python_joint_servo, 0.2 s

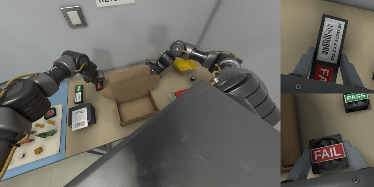R joints 24 64 -28 107 -67 4 -134, 452 -351 63, 22 59 -78, 93 -36 0, 60. L joints 81 -16 -99 43 -58 -16 -56, 659 -109 63, 40 -16 -90, -37 -93 0, 47. Torso joints 744. Base. Head -38 57. Camera 106 -44 627, 43 -34 -84, -61 -79 0
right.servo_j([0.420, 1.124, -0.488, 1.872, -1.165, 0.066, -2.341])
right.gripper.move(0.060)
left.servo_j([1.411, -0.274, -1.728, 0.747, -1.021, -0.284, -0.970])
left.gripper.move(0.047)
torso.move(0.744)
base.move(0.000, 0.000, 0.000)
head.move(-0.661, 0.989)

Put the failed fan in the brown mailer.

right.servo_j([0.419, 1.211, -0.423, 1.877, -1.150, 0.107, -2.232])
right.gripper.move(0.054)
left.servo_j([1.459, -0.090, -1.666, 1.107, -1.124, -0.368, -0.844])
left.gripper.move(0.041)
head.move(-0.660, 0.989)
